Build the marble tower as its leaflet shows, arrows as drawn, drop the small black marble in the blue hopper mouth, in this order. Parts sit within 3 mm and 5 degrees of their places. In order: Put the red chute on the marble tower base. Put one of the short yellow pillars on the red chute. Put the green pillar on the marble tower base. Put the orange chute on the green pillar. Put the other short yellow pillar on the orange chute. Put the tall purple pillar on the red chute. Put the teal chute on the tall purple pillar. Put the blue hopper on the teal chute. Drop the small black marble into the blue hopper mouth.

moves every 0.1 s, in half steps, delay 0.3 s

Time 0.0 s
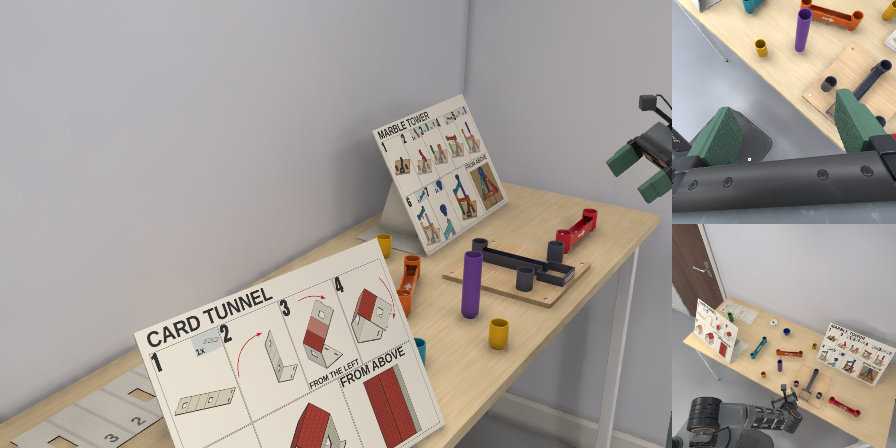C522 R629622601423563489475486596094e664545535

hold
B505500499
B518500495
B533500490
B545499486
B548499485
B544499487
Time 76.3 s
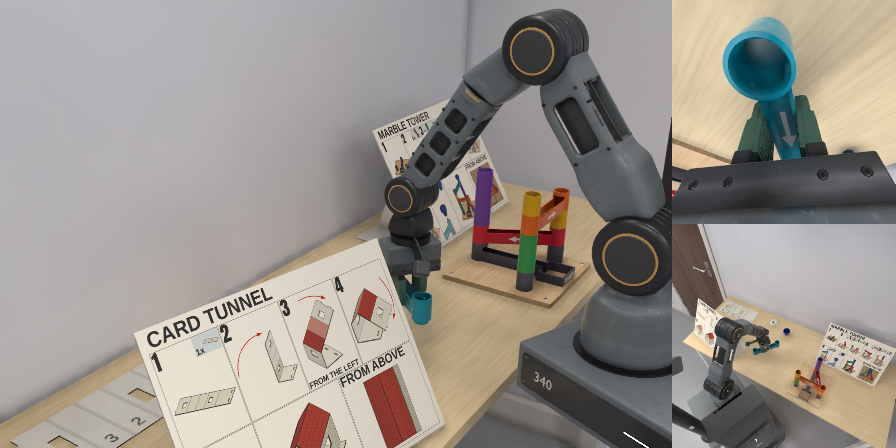C522 R534668582499600499401499483024e578553548

R534466540502560500500
R534466540502562500500
R534466540500564498500
R534466540500562498500
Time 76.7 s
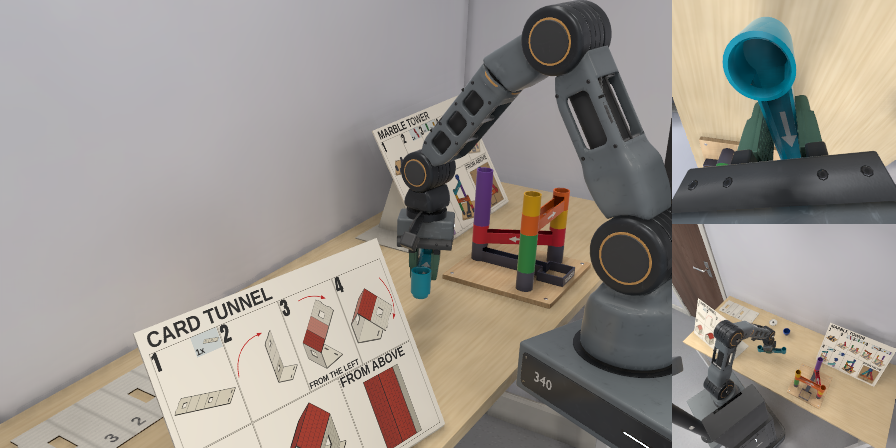C522 R542660591500600499405500531024e584550548

R534466540500562500500
R534466540500562500500
R534466542500562498500
R534466542500562498500
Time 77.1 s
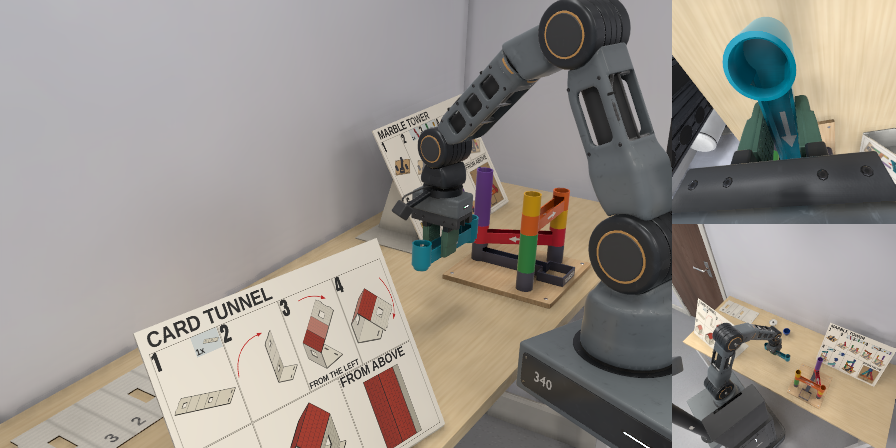C522 R548653598500600500426500568024e588549548

R534464540500562500500
R534464540500562500500
R536464542500562498500
R534466540500562498500
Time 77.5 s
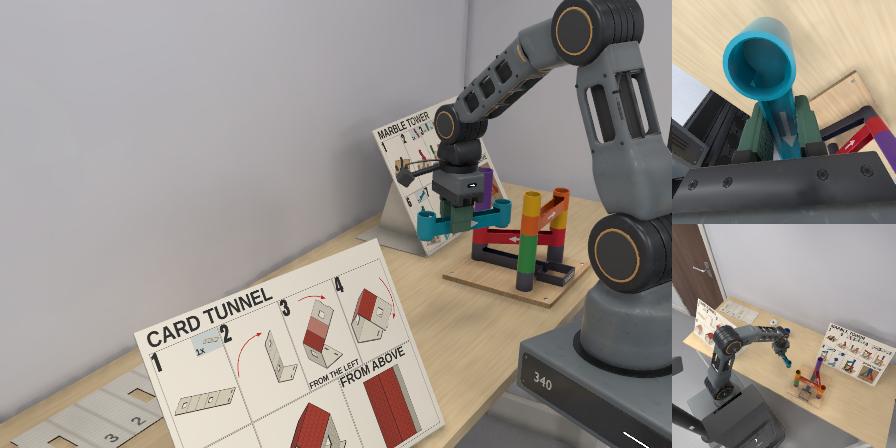C522 R557645609500600499473501596024e594548549

R534466540502562500500
R536464542502562500500
R536464542500562498500
R536464542500562498500
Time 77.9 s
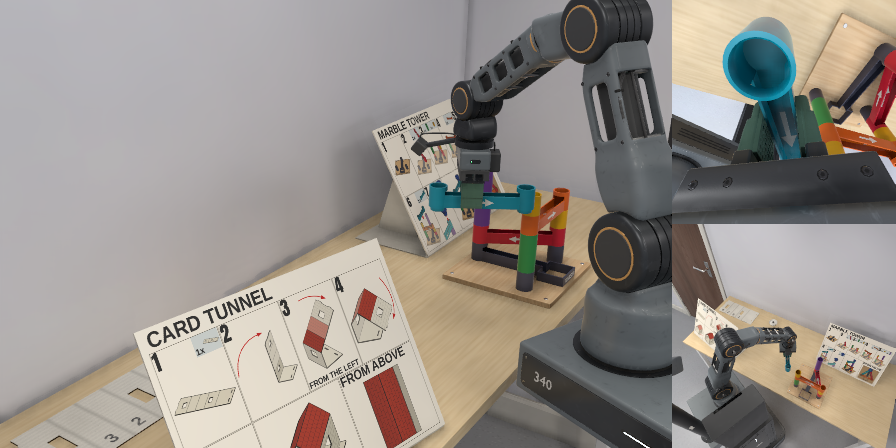C522 R564638617500600499515501599024e596547550

R536466542500562500500
R536466542500560500500
R531472537500554500500
R526480530500544500500
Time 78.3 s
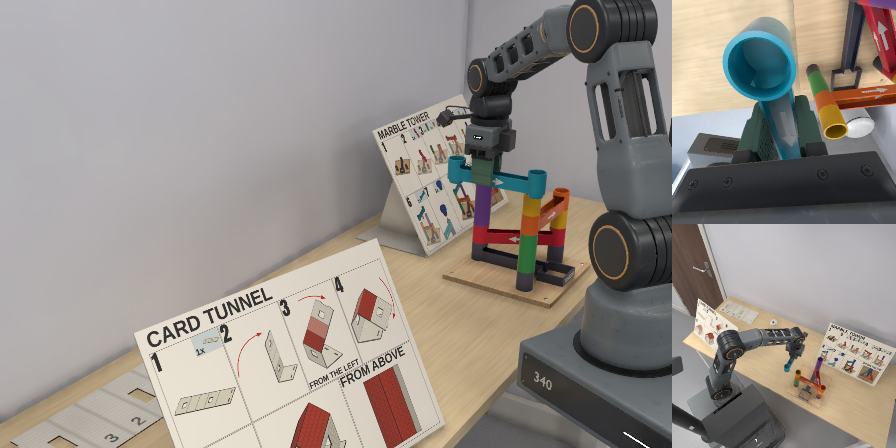C522 R573628627500600500565500576024e599548553

R517488521500530498500
R510494512500518498500
R503500505500508500500
R502500500
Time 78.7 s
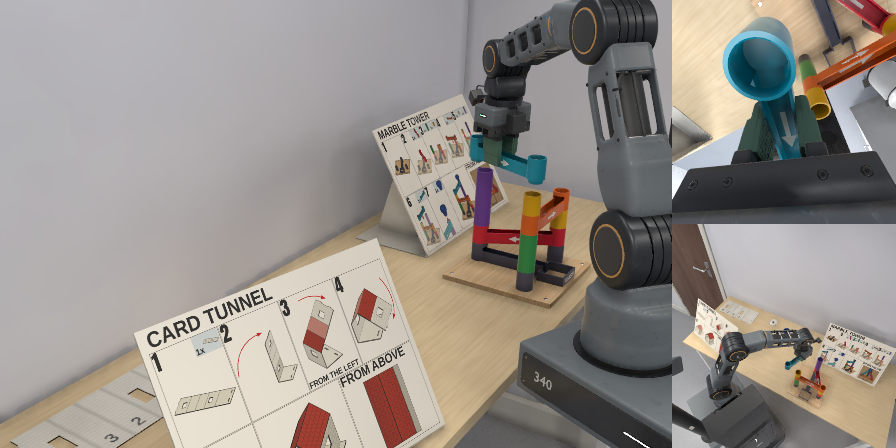C522 R579623634499600499587501549024e600550556

hold
hold
R500506510
R505512521
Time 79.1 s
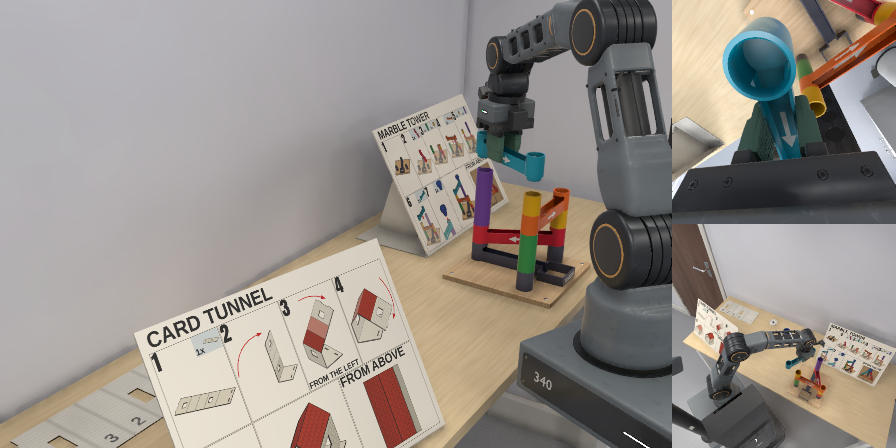C522 R581623636500600500591500541024e601550557

R511520536
R513528547
R513530547
R510528540
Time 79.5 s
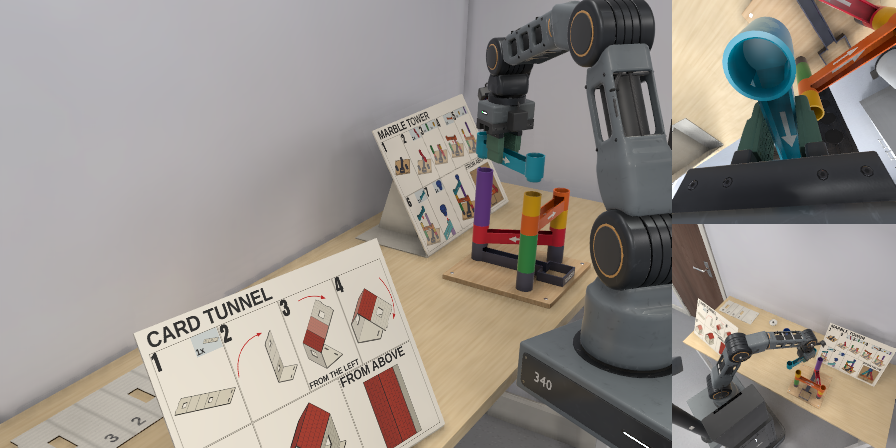C522 R581624638500600499591500542024e600551560

R508522528
R504518515
R501518506
R500516502
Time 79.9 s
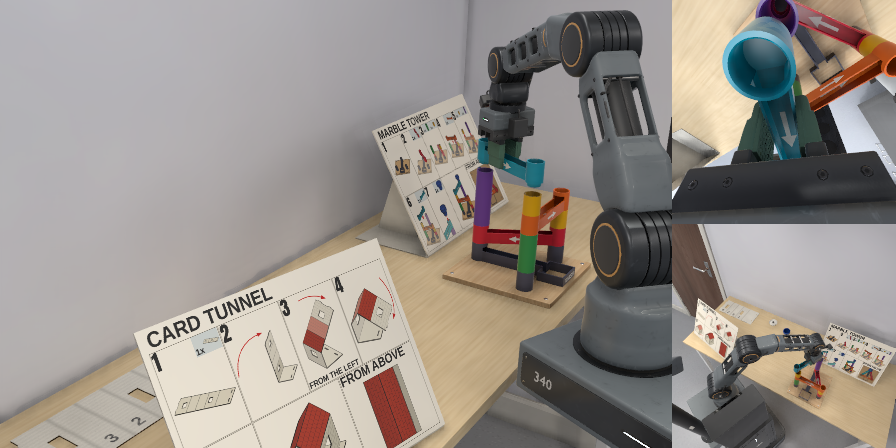C522 R584630648500600499591501542024e600557569

R500516500
R500514498
R500510498
R500506500
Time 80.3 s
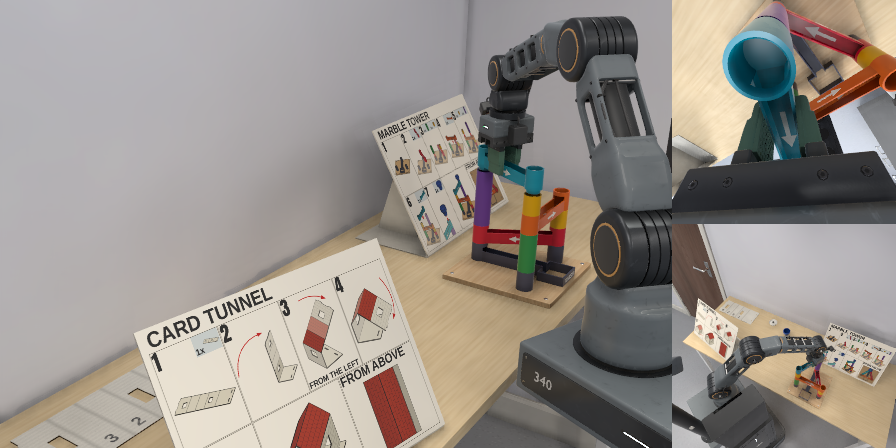C522 R584635650500600500591500542024e600559572

hold
hold
R500504500500500498518
hold
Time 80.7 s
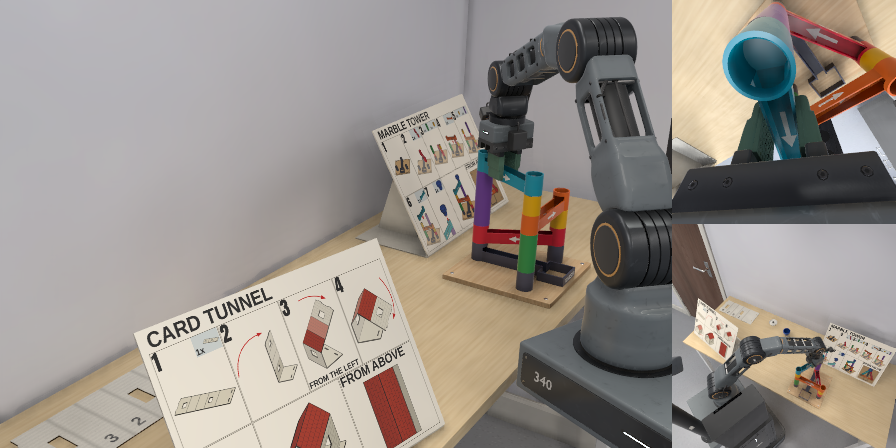C522 R584637650499600500591501542024e600560572

hold
hold
hold
hold
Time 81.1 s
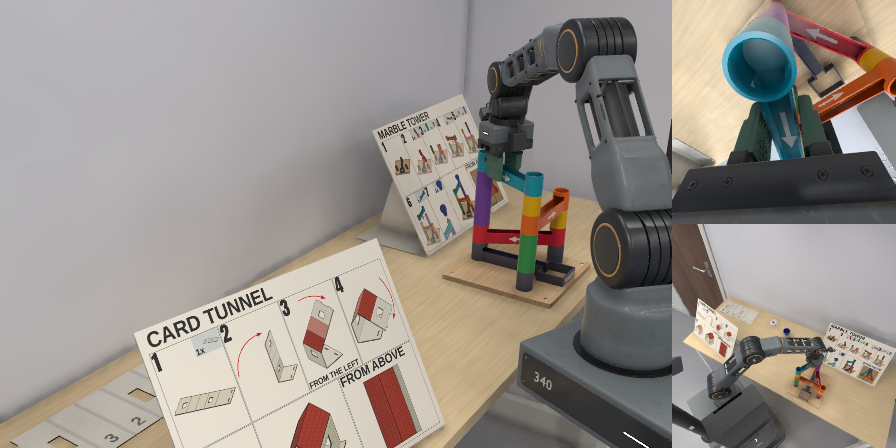C522 R584637650500600500591500542038e600560572

R500494500
R500486500
R498472500502500502500
R498456500504500503500
R490446498509500505500
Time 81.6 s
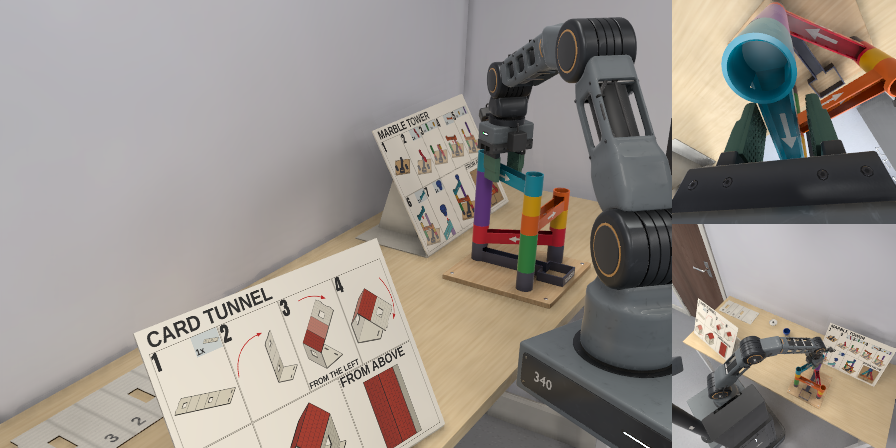C522 R584636650500600500591500542042e600559571

R475444494521500509500
R453454489532498515505
R432468483543496521500
R413480476549494524513
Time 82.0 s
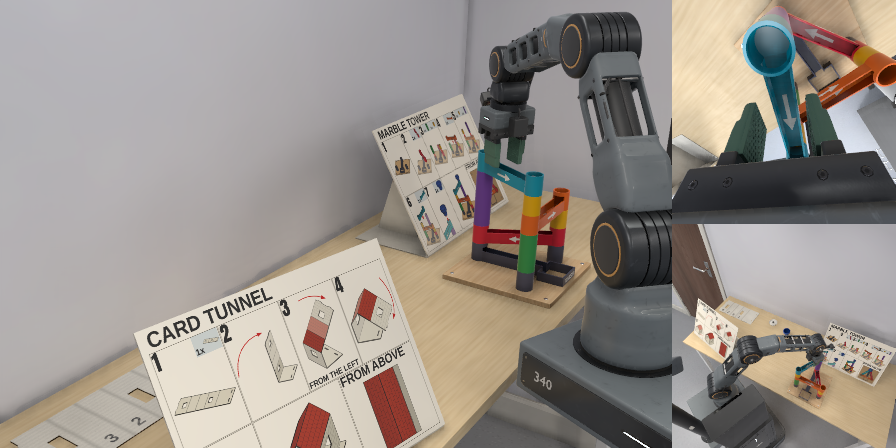C522 R583626650497600506591501542042e600554565

R401490472549492524500
R397494470549492526511
R395494469549490526500
R400500468543490525506
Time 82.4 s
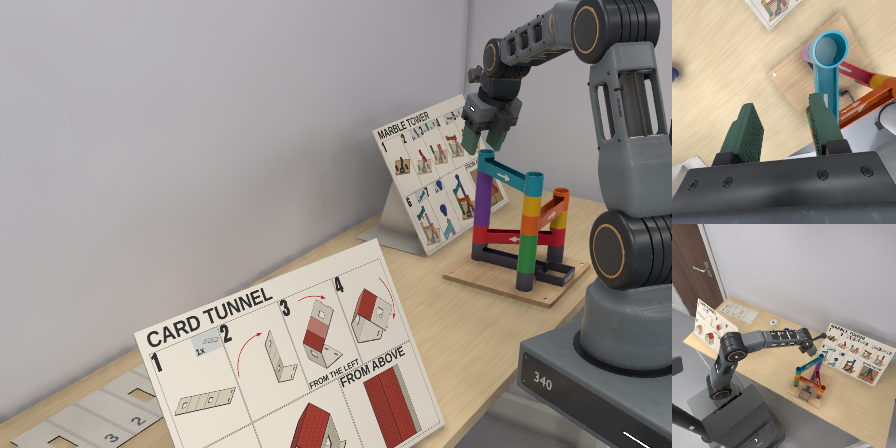C522 R566620646481590538589500545055e600547549

R404512467535492522500
R410530470526494516500
R416548471515496510500
R422562470507498505500
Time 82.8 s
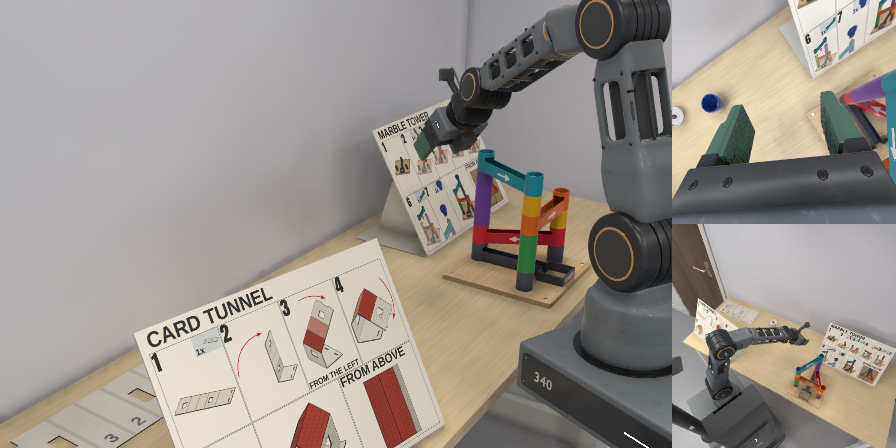C522 R544620639462567563586500551070e597545543

R428572470502498500500
R429578473
R429578473498498500500
R432578471
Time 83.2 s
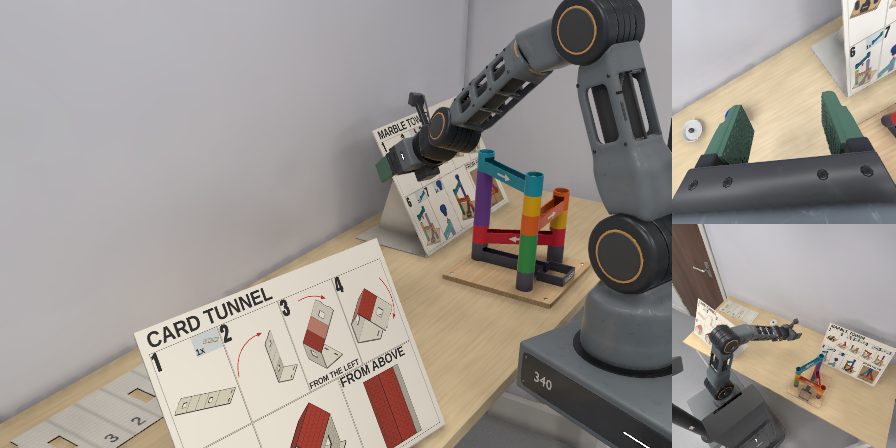C522 R528629633457558569585501553070e590548547

R433576473496500499500
R433578473496500497500
R433576473496500497500
R439574476496500497500
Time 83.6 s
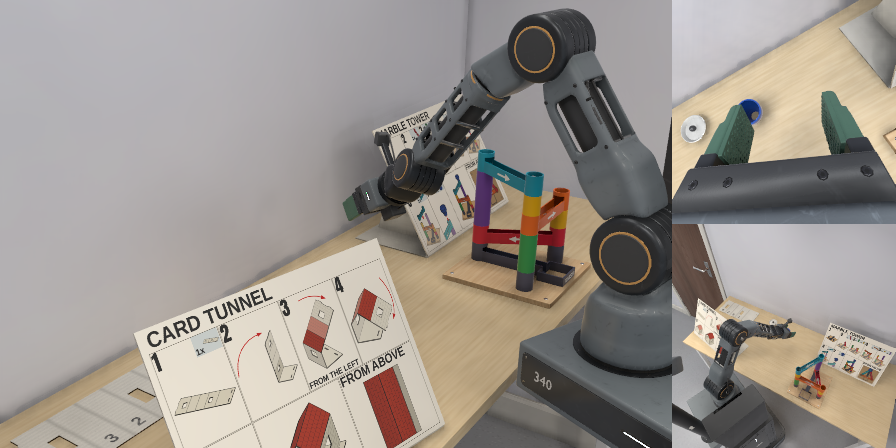C522 R512647627456559568584501554070e576556553

R448566486496500497500
R462552494
R476534498498500500500
R488518500
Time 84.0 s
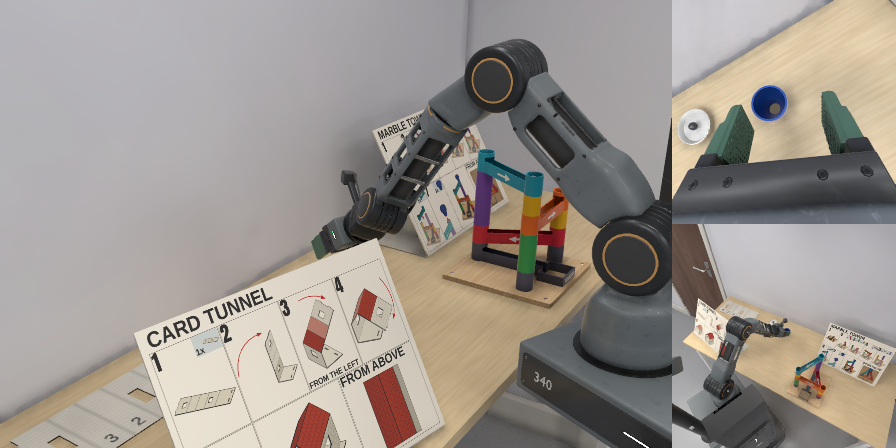C522 R496666621458562566585500553070e559571557

hold
R500500500
hold
hold
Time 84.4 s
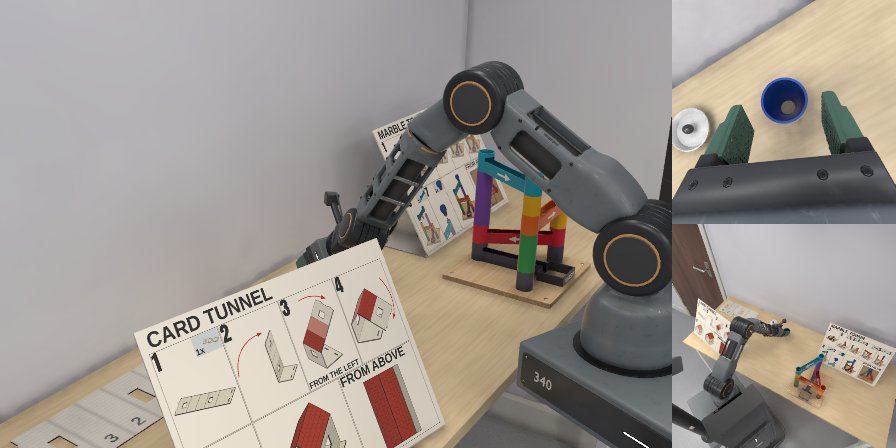C522 R492672621459563566585501553070e556575558

R497508506
R492518511
R489532519
R486538524
R486538522
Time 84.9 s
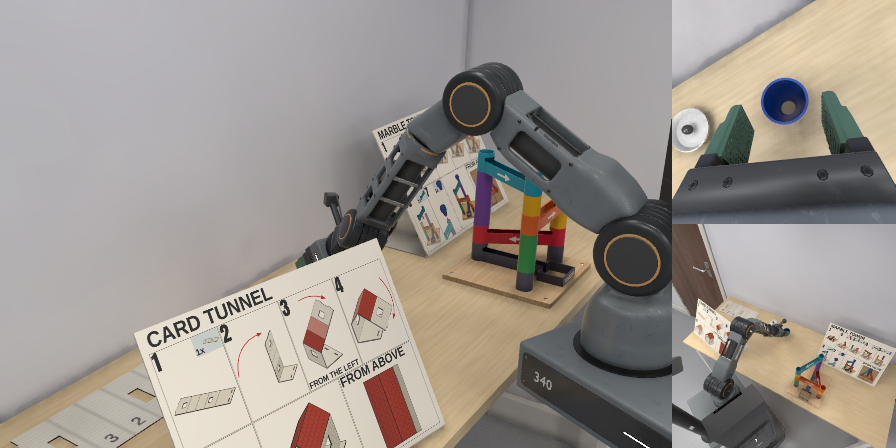C522 R491674622458563566585501553070e555577559

R489530517
R495520509
R497510504
R500504500
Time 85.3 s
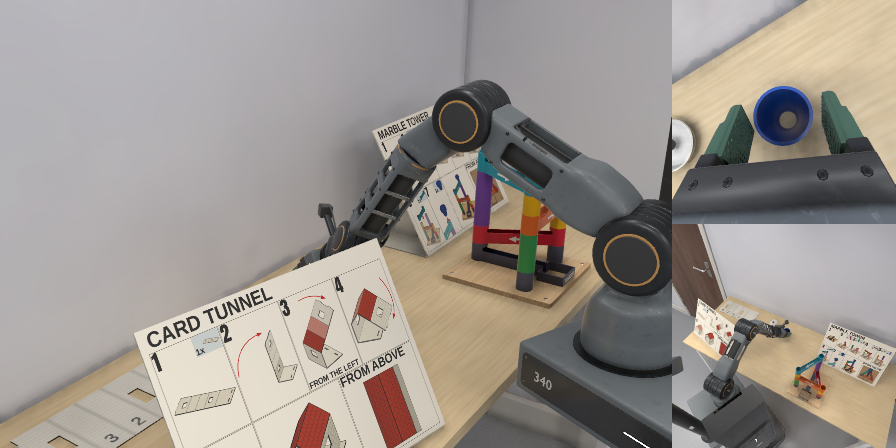C522 R488682626459563566585501553070e552585563

hold
R500500500
R500498500500502500460
R500500500500502500460
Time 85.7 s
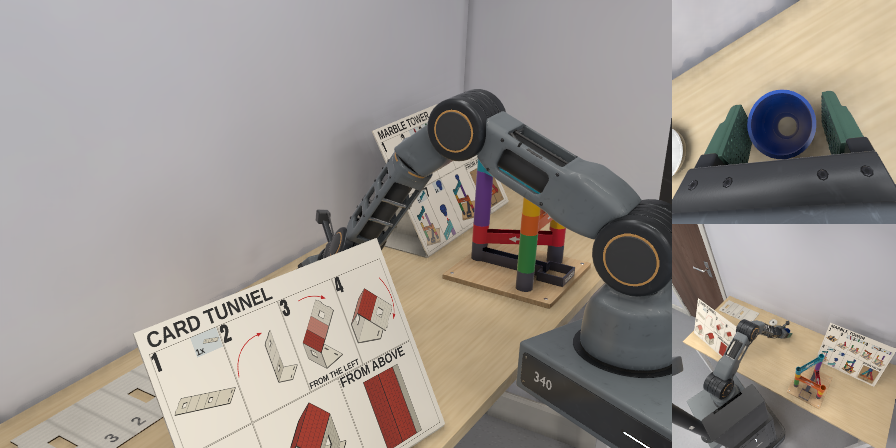C522 R488684627458563566585501553070e551587564

R500500500500500500460
R500500500
R500500500500500500460
R500500500500500500460
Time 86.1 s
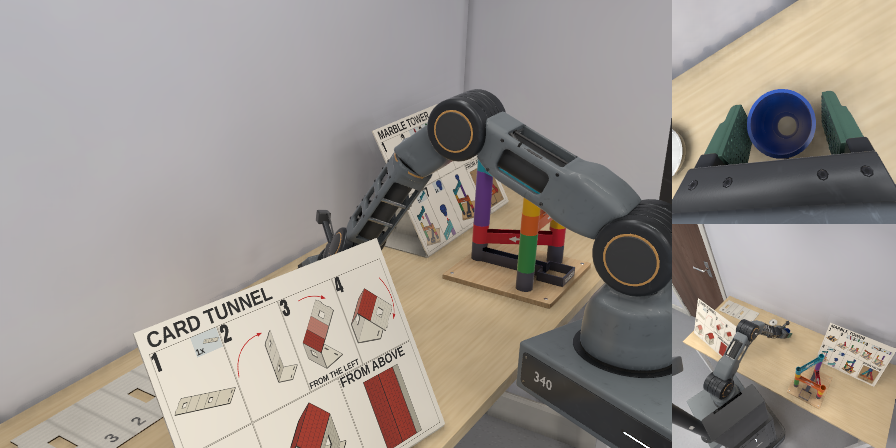C522 R488684627459563566585501552066e551587564

R500500500500500500490
R500500500500500500490
R500500500500500500490
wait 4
R500492500
R502480500
R510466502
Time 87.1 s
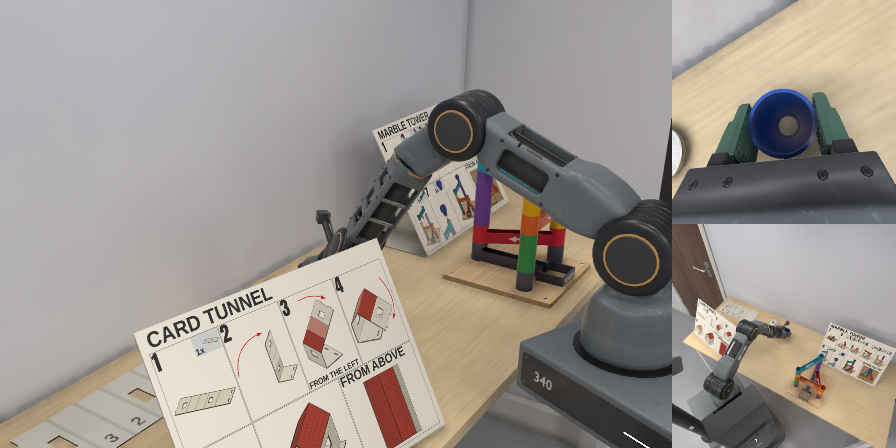C522 R488684627459563566585501552054e551587564

R521454505498498500500
R539446510494498497500
R556438515493498495500
R570438517491498495500
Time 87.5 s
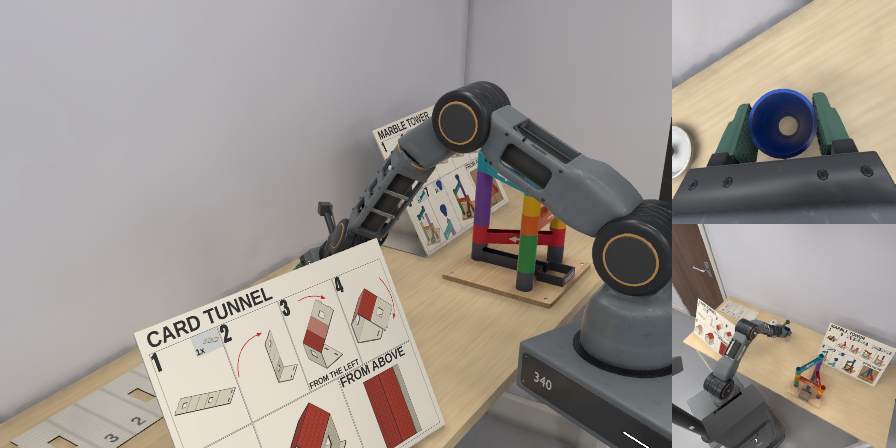C522 R490677628458563565585501553054e554581563

R578440520491498495500
R581440523493498495500
R585440523495500495500
R584442521495500495500
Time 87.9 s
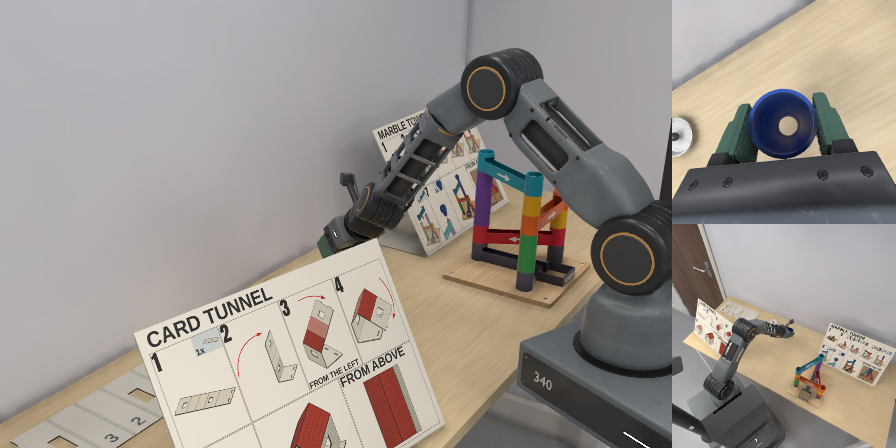C522 R502665631460568561584501554054e563570562

R582442521
R583440523498500498500
R585440523498500500500
R583440523
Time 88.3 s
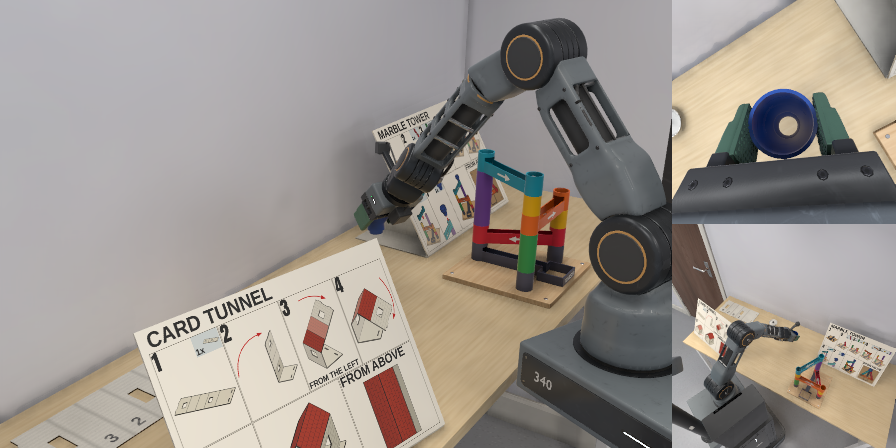C522 R521651636461572558584501555054e577559560

R583442523502502500500
R583440523506502503500
R583440523506502503500
R581440525508502503500
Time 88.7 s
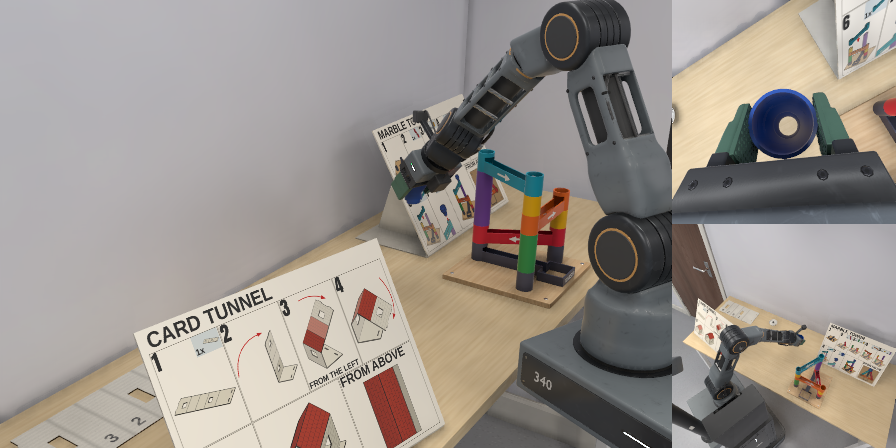C522 R541636641462572558584501555054e593549553

R577442524509502505500
R570450521509502505500
R558462517507502505500
R537478512506502503500
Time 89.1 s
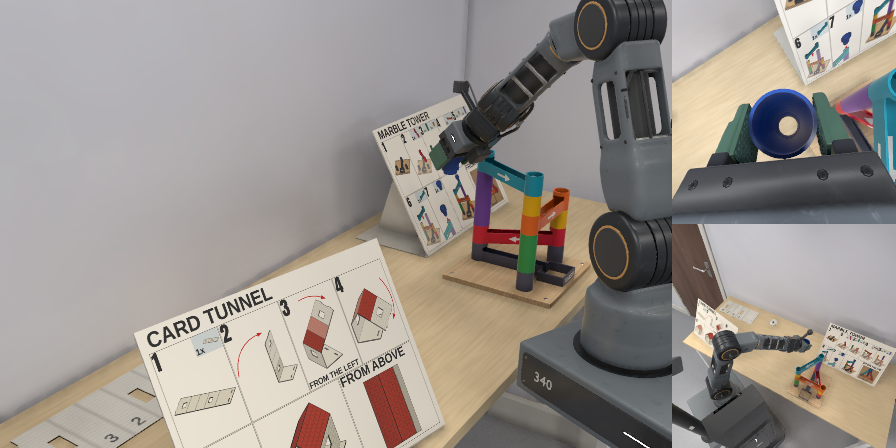C522 R559622647460567562584501554054e602545547

R521488507504502503500
R510496504
hold
R500500500
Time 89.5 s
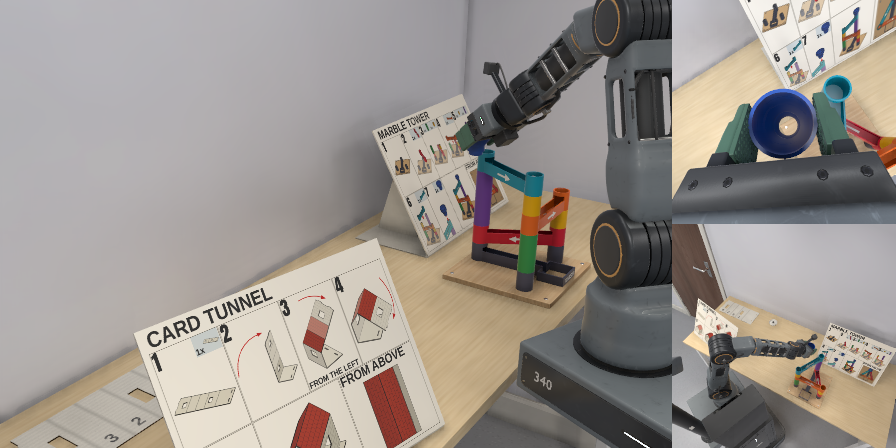C522 R569616649458563566585501553054e605544544

hold
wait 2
R504500511
R510500524
R518502541
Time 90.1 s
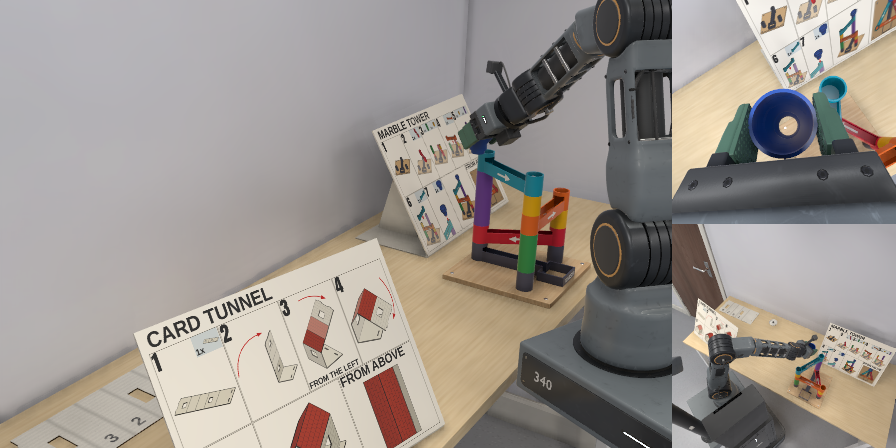C522 R569616650458563566585501553054e605544544

R524502552502500500500
R526500555
R521502548
R515506533
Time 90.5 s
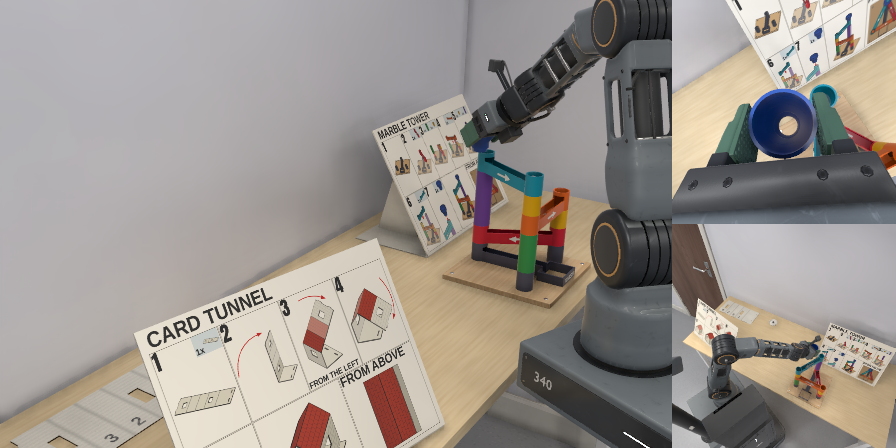C522 R572616656458563566585501553054e605547551

R509510518
R505514509
R500516502
R500518500
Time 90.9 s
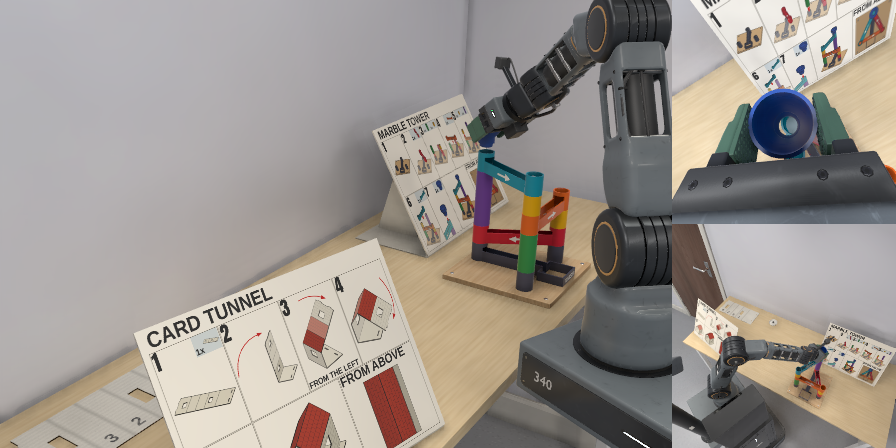C522 R576618665458562566585501553054e606550557

R500516498
R500510500
R500506500
hold
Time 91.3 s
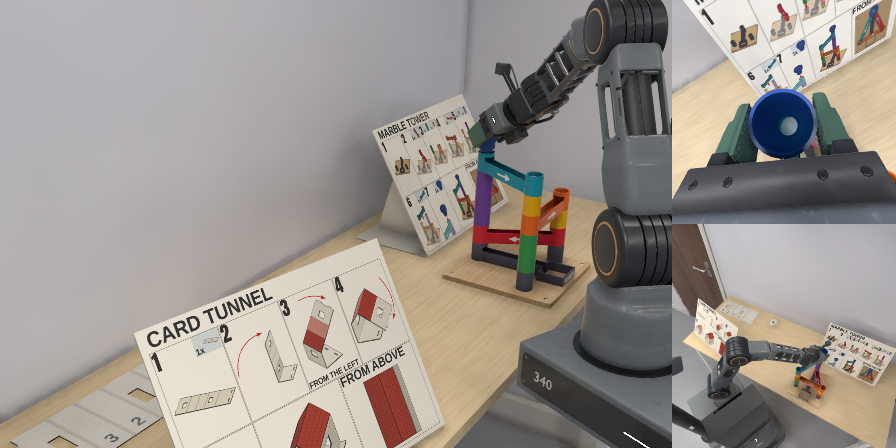C522 R577621666458562566585501553054e605551559

hold
hold
R500500500500500500516
hold
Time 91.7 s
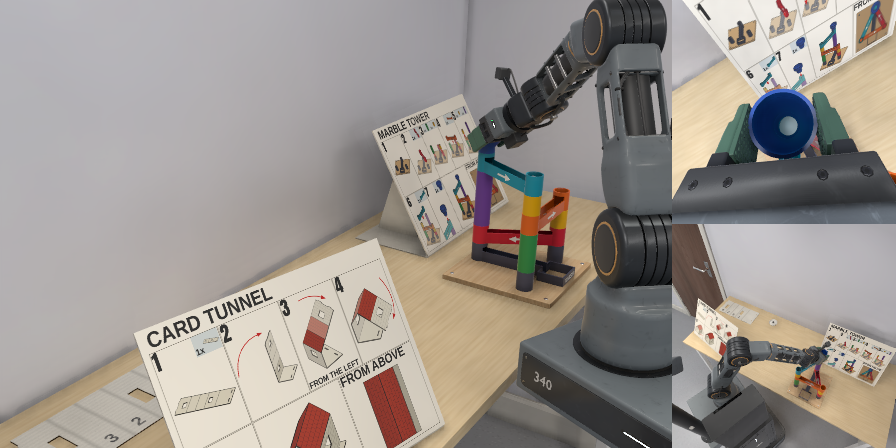C522 R577622666458562567585500553054e605551559

hold
hold
hold
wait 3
R500496498
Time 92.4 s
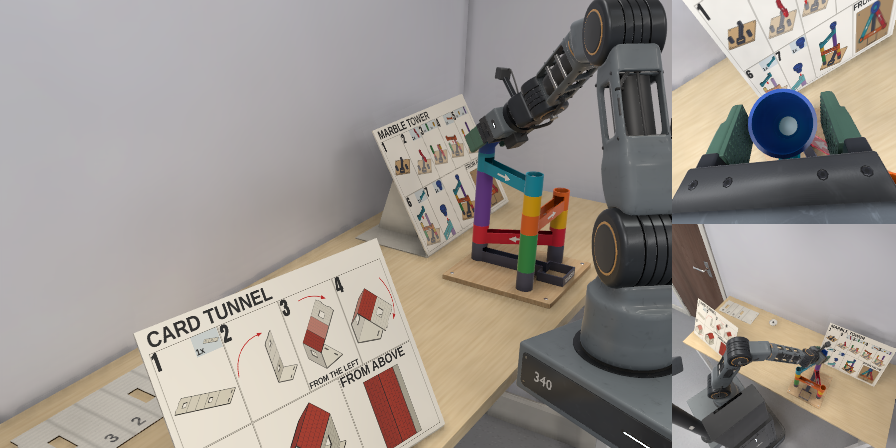C522 R577623666458562567585501553071e605551559

R503490492
R506476487
R511460479
R502452472500502500500
R485452469502502500500
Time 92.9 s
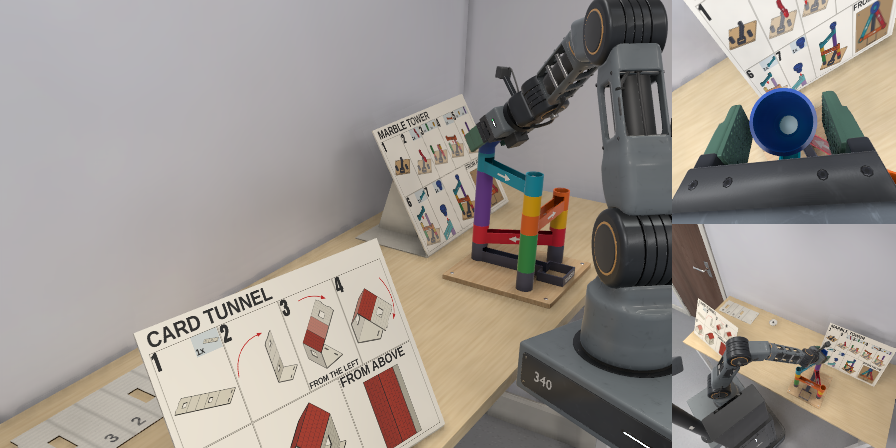C522 R577621665458562566585501553070e606549557

R457462465504500503496
R433478459506498503500
R416488454506494503487
R404494453504492503500
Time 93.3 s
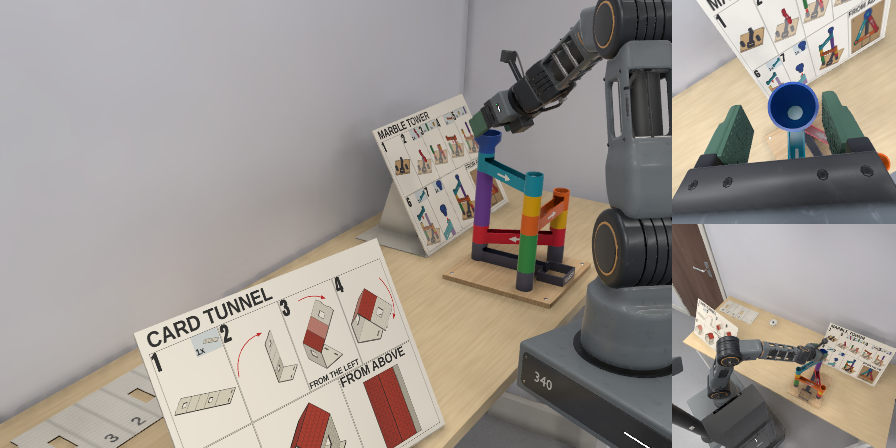C522 R575611659459561568586500552070e606545547

R402498452504492503485
R401500448504490503500
R401498448502490502489
R404500451502490502500
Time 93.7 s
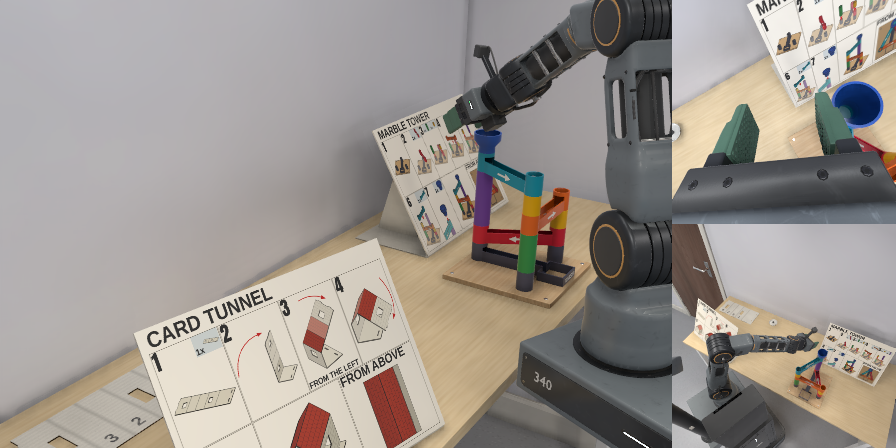C522 R556608649455558568583500555053e602544541

R404502451502490502491
R406508451500492500500
R408518453500492500497
R414532456498494500500
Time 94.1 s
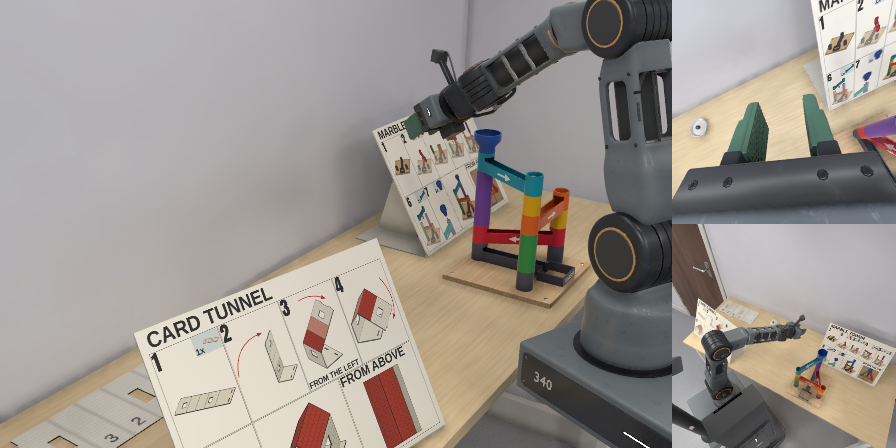C522 R534609637449555566579500561034e598544539

R420550457498496500500
R425562462
R429570463
R429572463500498502500
